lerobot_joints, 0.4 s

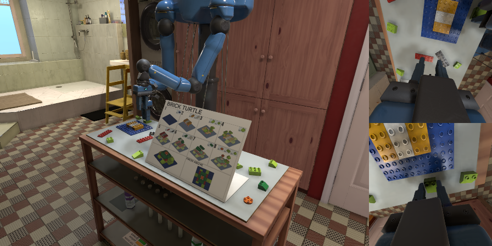R joints -16 -9 111 0 -101 22, 366 -135 42, 0 0 -100, -10 -99 0, 31. L joints -27 20 100 0 -114 -68, 501 0 177, 9 -4 -100, -99 9 -9, 31. Torso joints 759. Base. Camera 1271 968 554, -71 -60 -36, -65 76 0
{"right_j1.pos": -15.6, "right_j2.pos": -9.3, "right_j3.pos": 110.7, "right_j4.pos": 0.2, "right_j5.pos": -101.5, "right_j6.pos": 21.5, "right_grip.pos": 33, "left_j1.pos": -27.1, "left_j2.pos": 19.7, "left_j3.pos": 100.0, "left_j4.pos": 0.0, "left_j5.pos": -114.0, "left_j6.pos": -68.2, "left_grip.pos": 33, "t1.pos": 758.9, "forward.pos": 0.0, "left.pos": 0.0, "turn_left.pos": 0.0}

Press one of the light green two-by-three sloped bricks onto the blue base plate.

{"right_j1.pos": -15.5, "right_j2.pos": -9.2, "right_j3.pos": 110.3, "right_j4.pos": 0.2, "right_j5.pos": -101.0, "right_j6.pos": 21.3, "right_grip.pos": 15, "left_j1.pos": -27.1, "left_j2.pos": 19.7, "left_j3.pos": 100.0, "left_j4.pos": 0.0, "left_j5.pos": -114.0, "left_j6.pos": -68.2, "left_grip.pos": 33, "t1.pos": 758.9, "forward.pos": 0.0, "left.pos": 0.1, "turn_left.pos": 0.0}
